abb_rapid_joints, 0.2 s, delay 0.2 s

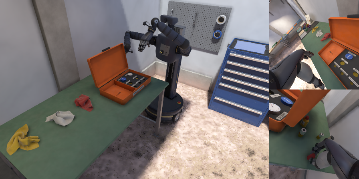R joints 95 79 -102 127 55 -63 61, 480 -320 840, 0 0 -100, 100 -6 0, 11, tips 15 34 124, 24 60 125, 6 59 125, -10 40 62, -21 40 56. L joints 123 24 -79 68 83 -98 44, 597 129 1217, 0 0 -100, -100 0 0, 96, tips 15 12 123, 21 -106 124, 4 -106 125, -13 -107 122, -28 -104 102. Torso joints 567. Base. Camera 1666 1096 1803, -57 -58 -58, -71 70 1
T_ROB_R: MoveAbsJ [95.2,78.6,-102.3,126.6,54.5,-62.6,61.5], vmax, fine, tool0;
T_ROB_R: g_MoveTo 10.5;
T_ROB_R: Set_thumb [15.5,33.6,124.2];
T_ROB_R: Set_index [23.8,59.7,125.4];
T_ROB_R: Set_middle [6.0,58.5,125.4];
T_ROB_R: Set_ring [-9.8,40.2,62.3];
T_ROB_R: Set_little [-20.7,39.6,56.0];
T_ROB_L: MoveAbsJ [123.0,24.0,-78.8,68.5,83.1,-97.6,43.7], vmax, fine, tool0;
T_ROB_L: g_MoveTo 96.0;
T_ROB_L: Set_thumb [15.1,12.0,123.1];
T_ROB_L: Set_index [21.1,-105.7,124.2];
T_ROB_L: Set_middle [4.0,-106.2,125.3];
T_ROB_L: Set_ring [-12.5,-106.9,121.5];
T_ROB_L: Set_little [-28.1,-104.4,102.2];
Set_torso [567.2];
Set_base [0.0,0.0,0.0];

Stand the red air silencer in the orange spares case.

T_ROB_R: MoveAbsJ [95.5,78.8,-102.1,126.9,55.0,-62.9,61.2], vmax, fine, tool0;
T_ROB_R: g_MoveTo 0.0;
T_ROB_R: Set_thumb [16.2,42.5,121.8];
T_ROB_R: Set_index [22.9,54.6,123.7];
T_ROB_R: Set_middle [5.9,54.3,123.6];
T_ROB_R: Set_ring [-9.7,40.6,58.0];
T_ROB_R: Set_little [-20.9,40.2,53.0];
Set_base [0.2,0.0,0.0];
